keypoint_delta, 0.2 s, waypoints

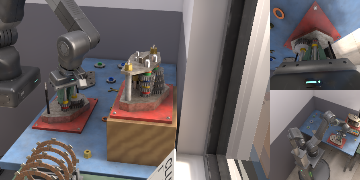R -231 484 920, -23 94 26, -74 0 -67, 22. Base. Camera 566, 1 44 90, 100 -3 0

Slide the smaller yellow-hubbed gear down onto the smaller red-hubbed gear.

R499502500485500486518500515 B500500500
